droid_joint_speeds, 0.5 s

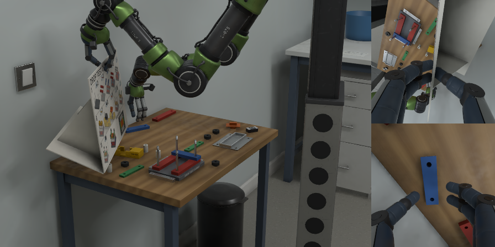R joints 0 23 59 -32 -55 -125, 649 -269 66, 0 0 -100, -74 68 0, 41, tips 0 -30 145, 12 28 147, -12 29 147. L joints 5 26 113 11 -105 -162, 585 204 400, -8 -31 -95, 98 16 -14, 0, tips 0 7 144, 12 -6 146, -12 -6 146. Torso joints 816. Base. Camera -131 1892 848, 24 -91 -34, -97 -25 0

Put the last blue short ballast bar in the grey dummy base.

[0.01, 0.13, -0.44, -0.16, 0.26, 0.27, 0.68, 0.000, 0.000, 0.000, 0.000, -0.002, 0.000, 0.000, -0.002, 0.000, 0.00, 0.00, 0.00, 0.00, 0.00, 0.00, 1.00, 0.000, 0.000, 0.000, 0.000, 0.000, 0.000, 0.000, 0.000, 0.000, 0.000, 0.000, 0.000, 0.000]
